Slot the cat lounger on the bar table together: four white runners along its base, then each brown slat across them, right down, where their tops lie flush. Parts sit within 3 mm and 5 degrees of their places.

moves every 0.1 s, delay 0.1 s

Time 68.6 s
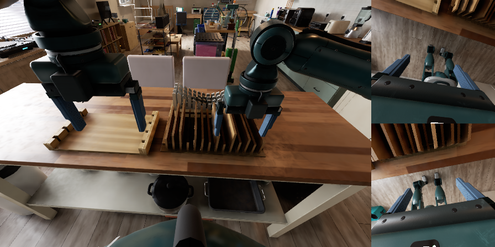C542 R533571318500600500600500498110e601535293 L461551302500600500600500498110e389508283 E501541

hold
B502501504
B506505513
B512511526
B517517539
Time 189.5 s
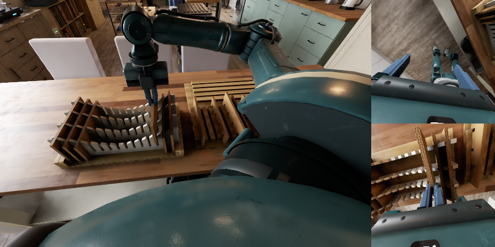C549 R470581340499600500599501511007e544540351 L402548238500600500570500572110e382516168 E454549

R500513500
R500513500
R500513500
R500514500
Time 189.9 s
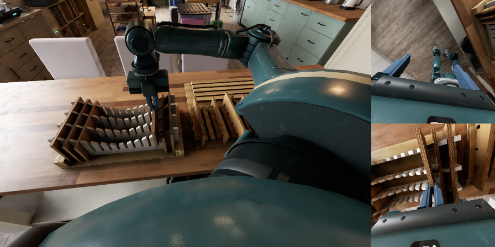C549 R470587340499600500599501512007e544542351 L402548238500600500570500572110e382516168 E454549

R500514500
R500514500
R500514500
R501513499
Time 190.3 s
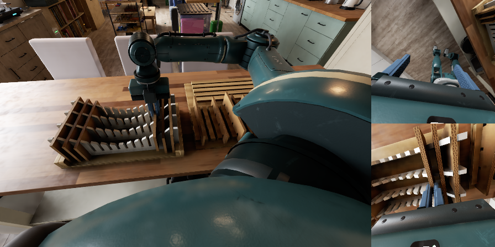C549 R470593340499600500599501511007e545545350 L402548238500600500570500572110e382516168 E454549

R501512499
R500510499
hold
hold
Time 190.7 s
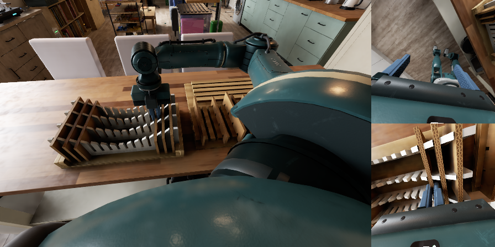C549 R470598340499600500599501511007e545546350 L402548238500600500570500572110e382516168 E454549

hold
R500500501500500500500
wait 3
R500500500500500500510
hold
hold
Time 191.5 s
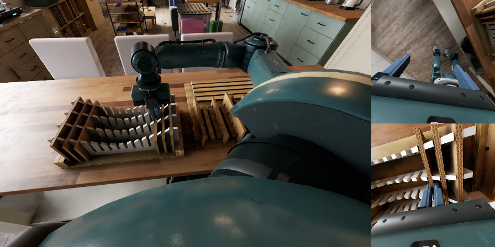C549 R470597340499600500599501511008e545546350 L402548238500600500570500572110e382516168 E454549

hold
hold
R500497500
R500492499
R501480499
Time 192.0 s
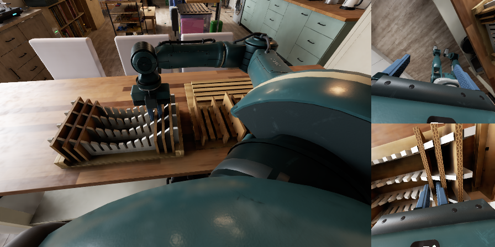C549 R470597340499600500599501511017e545546350 L402548238500600500570500572110e382516168 E454549

R502466500
R513467501
R528478501
R543490502
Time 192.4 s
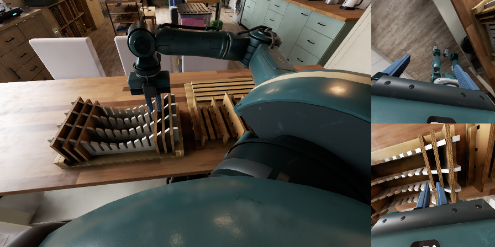C549 R473586340499600501599501511017e547543350 L402548238500600500570500572110e382516168 E454549

R552499502
R555504502
R556505502
R556506502
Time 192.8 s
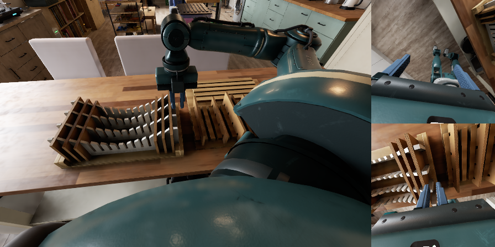C549 R493584341499600501599501511017e568541343 L402548238500600500570500572110e382516168 E454549

R556507502
R556507502
R555507502500500499500e543493451
R553507502
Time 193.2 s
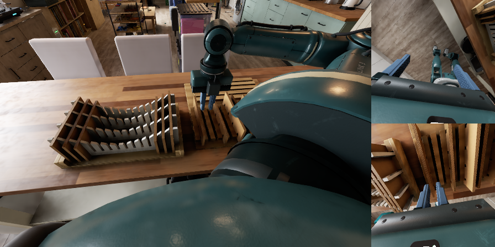C549 R517587342499600500599501511017e591537325 L402548238500600500570500572110e382516168 E454549

R551506502500500499500
R544506501
R535505501
R523506502
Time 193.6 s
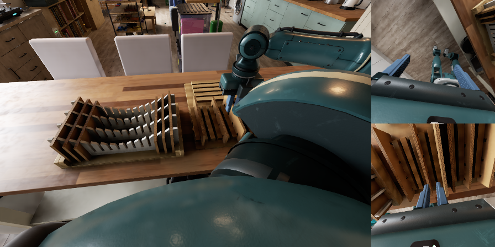C549 R539590342499600500599501512017e604534304 L402548238500600500570500572110e382516168 E454549

R512507501
R504506500
hold
hold
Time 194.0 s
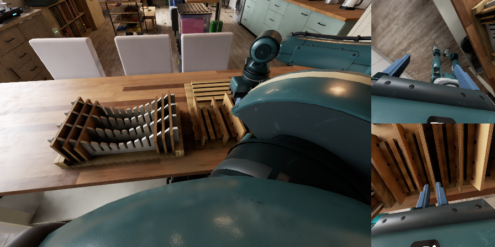C549 R545592342499600500599501512017e606533298 L402548238500600500570500572110e382516168 E454549

hold
hold
R499502505
R499505511
R499510518
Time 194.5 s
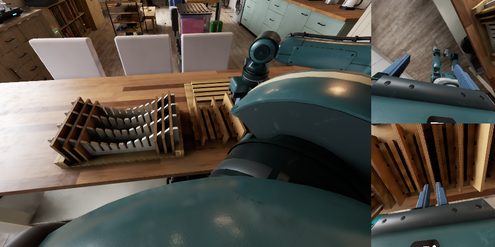C549 R545593344500600500599500512017e606533299 L402548238500600500570500572110e382516168 E454549

R498513522
R498515519
R499516512
R500513507
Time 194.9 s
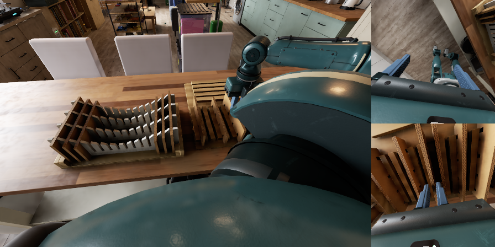C549 R544599352500600500599500511017e603533305 L402548238500600500570500572110e382516168 E454549

R500510504
hold
hold
hold
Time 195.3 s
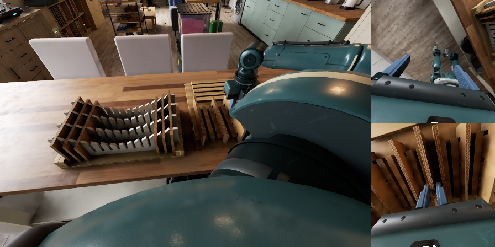C549 R544602353500600500599500511017e602533308 L402548238500600500570500572110e382516168 E454549

R500500500500500500483
hold
hold
hold
hold
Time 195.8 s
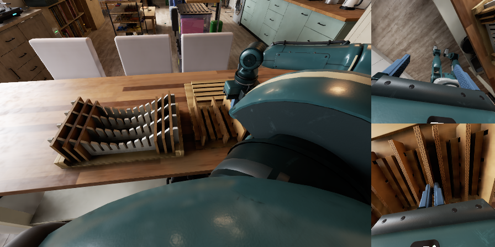C549 R544602353500600500599500511007e602533308 L402548238500600500570500572110e382516168 E454549

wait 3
R500494500e501504499
R499487500
R497476500
R493468499
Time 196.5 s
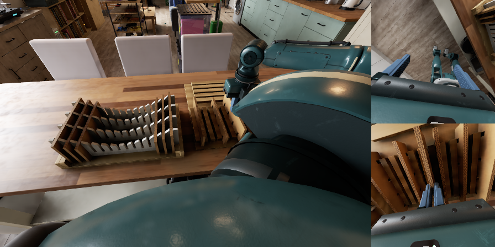C549 R544600353500600500599500511007e603535307 L402549238500600500570500572110e382517168 E454549

R479468497
R465474495
R455479493
R451482492e472508540
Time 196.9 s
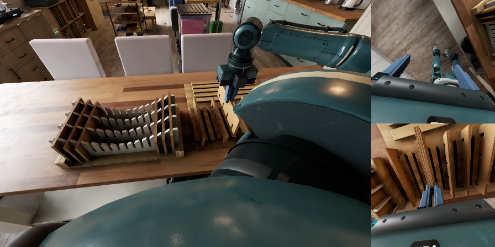C549 R531586351500600500599500511007e597536317 L402549238500600500570500572110e382517168 E454549

R450482492
R450482493
R450482493
R450483492
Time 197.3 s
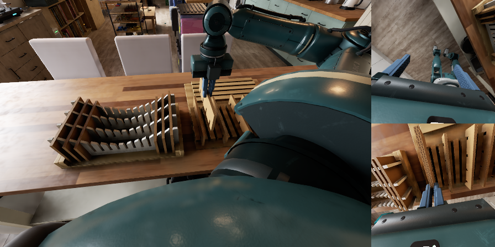C549 R512578348500600500599500512007e586538330 L402548238500600500570500572110e382516168 E454549

R450484492
R449486492
R448491492
R448496492e447497518 Le500500501
